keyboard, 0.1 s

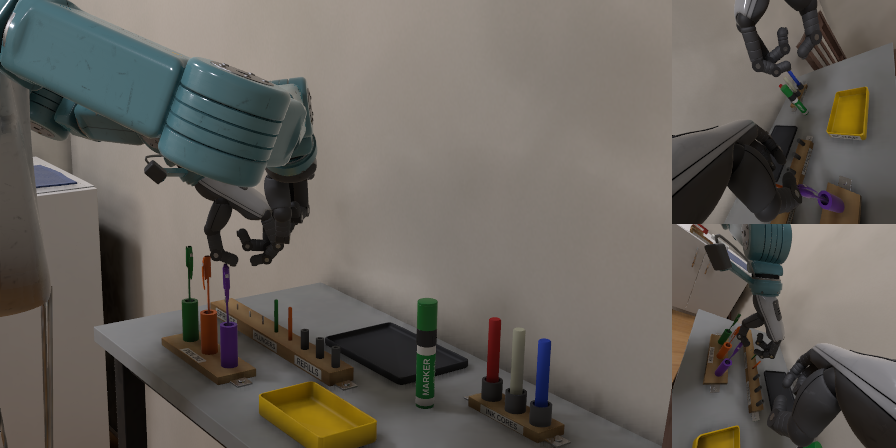R -57 377 1338, 2 99 11, 15 -11 98, 5, tips 17 32 106, 18 62 108, 6 43 74. L -121 449 1455, -1 100 0, -100 -1 5, 6, tips 18 -31 108, 18 -61 108, 7 -43 74. Base. Camera 1384, 0 26 97, 100 -1 0

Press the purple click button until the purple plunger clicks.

L> d10 r4 w12 l1 z3
